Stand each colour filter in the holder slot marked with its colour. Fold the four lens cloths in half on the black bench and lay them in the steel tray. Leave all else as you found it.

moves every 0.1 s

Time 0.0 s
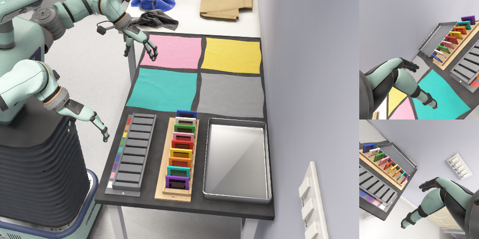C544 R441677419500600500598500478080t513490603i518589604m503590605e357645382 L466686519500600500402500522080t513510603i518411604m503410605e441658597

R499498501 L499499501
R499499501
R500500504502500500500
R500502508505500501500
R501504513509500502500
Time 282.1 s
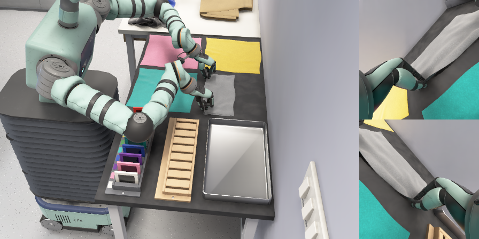C544 R524740513509600499599491490000t513531605i514543606m506537562e469699446 L529741561508600499401509510000t512470606i514458605m505464562e477701635

R500501499t500506499i500498499 L500500500
Rt501508497i501493498m500499499 Lm500500497
Rt501513495i502489496m500500497 Lm500500497
R500500499t501514495i502488496
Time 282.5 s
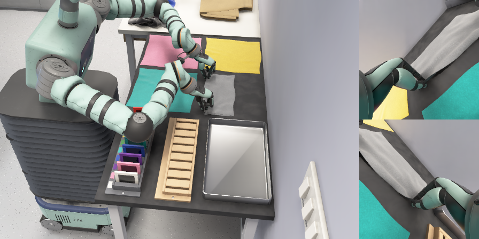C544 R524740513509600499599491490000t513531606i514543605m506537561e469699446 L529741561508600499401509510000t512470606i514458605m505463558e477701635

Rm500500497 L500501500m500500497
Rm500500497
Rt501515495i502489496 Lm500500498
R499501500m500500497 L500500500m500500498
Lm500499498
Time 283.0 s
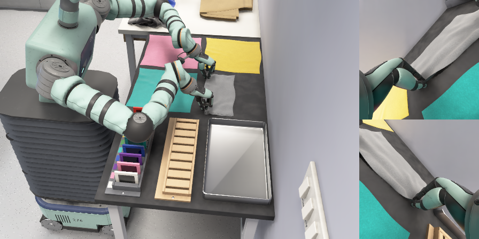C544 R524740513509600499599491490000t513531606i516542605m506537556e469699446 L529741561508600499401508510000t512470606i514458605m506463554e477701635

Ri500489495m500500498
Rt501515495m500500498
Rt501516495i501488495m500500498
Rt502517495m500501498
R499500499
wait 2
R500501499 L499501500
hold
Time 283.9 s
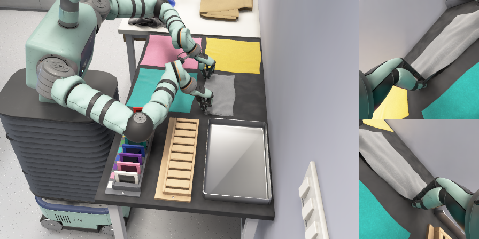C544 R524740513509600499599491490000t512531606i514542605m506538553e469699446 L529741561509600499401509510000t512469606i514458605m506462553e477701635

L500500500
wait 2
R500498499 L500498500
R500495499 L500495500
R501491499 L501491500
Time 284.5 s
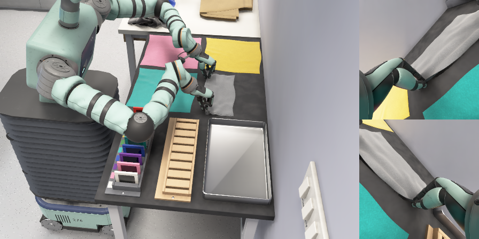C544 R525740513509600499599491490000t512531606i514542605m506538553e469698446 L529740561508600499401508510000t512470606i514458605m506462553e477701635

R500488500 L500488499
R500487500 L500487499
R501487500 L500487500
R501487500 L501487500
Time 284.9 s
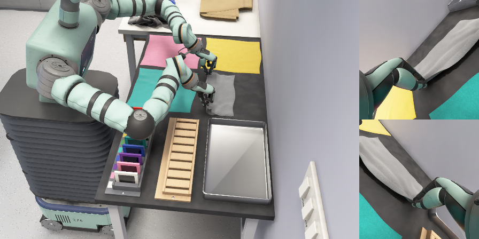C544 R525734513509600499599491490000t512531606i514542605m506538553e469696446 L530735561509600499401509510000t512470606i514458605m506462553e478698635

R500488500 L501487499
R500492499
L499497500
hold
hold
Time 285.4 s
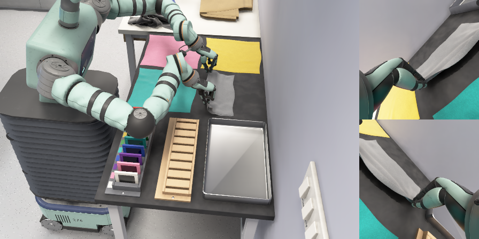C544 R526732512509600499599491490000t512531606i514542605m506538553e470694446 L531732561509600499401509510000t512470606i514458605m506462553e478696635

hold
R500497500 L500497500
R501494500 L501494499
R503491500 L503490499500500499500
R505487499500500499500 L506487499
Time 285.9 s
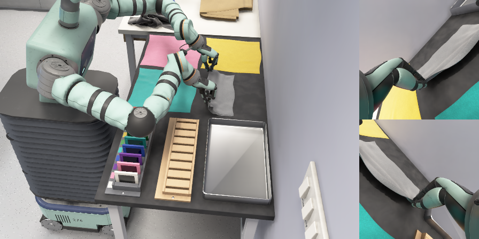C544 R527730512509600499599491490000t512531606i514542605m506538553e470693446 L532730561509600499401509510000t512470606i514458605m506462553e479695634

R508483499 L508483499500499499500
R510480499500500498500 L509479498500499498500
R511478499 L511478498500500498500
R511478498500500498500 L511479498
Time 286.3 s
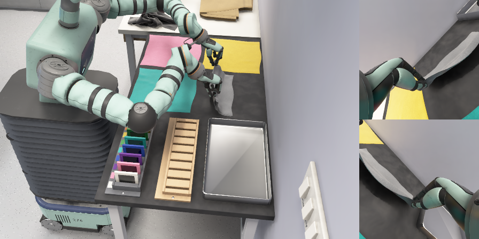C544 R532722512511599499599489490000t512531606i514542605m506538553e471689447 L536722560511599499401511510000t512470606i514458605m506462553e481692632

R511479498 L512478497500500498500
R513479497499500498500 L512478497500500497500
R513479497499500497500 L513479497
R513480497500500497500 L513480497500500498500
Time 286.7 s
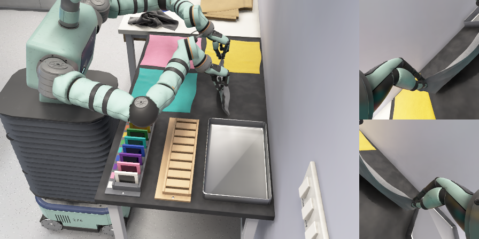C544 R538714511514599498599486490000t512531606i514542605m506538553e472685449 L543713559513599499401513510000t512470606i514458605m506462553e483688629

R513481496 L513481496500500497500
R513481496500500498500 L514481496500500497500
R514481495500500497500 L514481495500500497500
R514482493500500497500 L513481494
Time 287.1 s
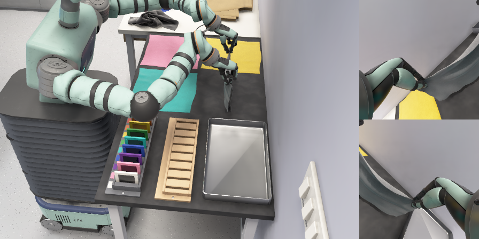C544 R545706509516599498598484490000t512531606i514542605m506538553e473682451 L549706557517599499402517510000t512470606i514458605m506462553e485685625

R514483491500500497500 L514482491499500498500
R514484489 L514484489499500497500
R513486486500500498500 L513487486500500497500
R512489483499500497500 L512489483500500497500
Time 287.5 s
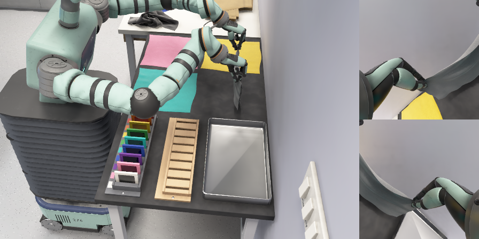C544 R551699504519598498598481490000t512531606i514542605m506538553e473679451 L556699553519598499402519510000t512470606i514458605m506462553e488682617

R511492481 L511491481
R510493480500500498500 L510493480500500498500
R510494480500500497500 L510494480500500497500
R510495480 L510494480499500497500
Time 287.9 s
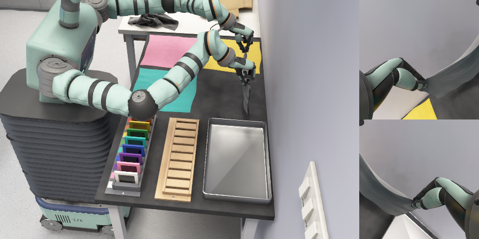C544 R557697496522597498597477490000t512531606i514542605m506538553e472679448 L562697544522598499403522510000t512470606i514458605m506462553e490680607

R510495480500500498500 L509495480499500497500
R509494480500500498500 L509495480
R507495483499500498500 L507496483500500498500
R505496487499500498500 L505496487500500498500
